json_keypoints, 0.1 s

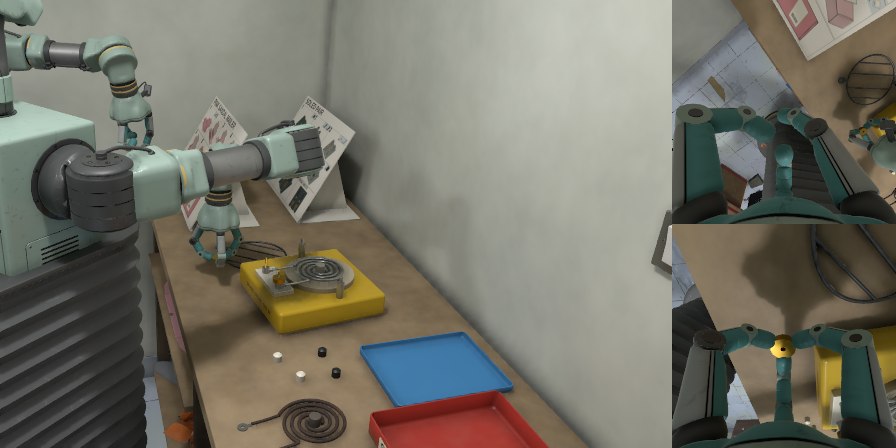R 479 -73 48, 0 0 -100, 28 -96 0, 21, tips 0 -19 132, 16 9 131, -15 9 132. L 536 218 238, 26 0 -97, 68 -71 18, 10, tips 0 -1 147, 16 -9 108, -17 -9 108. Base. Camera -585 -945 756, 81 44 -40, 50 -86 8
{"right": {"points": [479.1, -72.7, 167.9, 473.6, -53.4, 47.8, 485.1, -92.3, 47.9], "thumb": [0.0, -19.0, 131.6], "index": [16.0, 8.9, 131.5], "middle": [-15.2, 8.7, 131.8]}, "left": {"points": [505.1, 218.0, 354.4, 545.9, 207.1, 241.1, 525.6, 228.0, 235.6], "thumb": [0.0, -0.5, 146.7], "index": [16.3, -9.5, 108.5], "middle": [-16.8, -9.4, 107.9]}, "base": [0.0, 0.0, 0.000]}

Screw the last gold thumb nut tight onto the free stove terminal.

{"right": {"points": [478.7, -107.9, 190.3, 469.7, -99.0, 70.3, 488.1, -117.1, 70.3], "thumb": [0.0, -13.2, 128.2], "index": [7.2, 3.8, 126.0], "middle": [-6.1, 3.5, 125.9]}, "left": {"points": [505.1, 217.4, 354.4, 546.0, 206.7, 241.1, 525.6, 227.7, 235.7], "thumb": [0.0, -0.6, 146.5], "index": [16.2, -9.5, 108.8], "middle": [-16.9, -9.4, 107.8]}}
